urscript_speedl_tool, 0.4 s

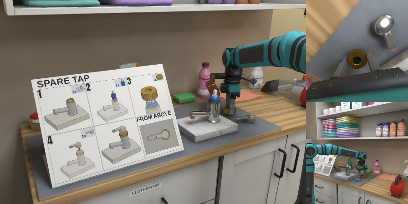R 334 452 1122, 0 100 0, -4 0 -100, 52. Base. Camera 486, 0 35 94, 100 0 0

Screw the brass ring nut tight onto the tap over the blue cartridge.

speedl(in_tool([-0.068, 0.093, -0.173, 0.00, 0.00, -0.78]), a=5)
rq_move(157)
set_base([0.000, 0.000, 0.000])
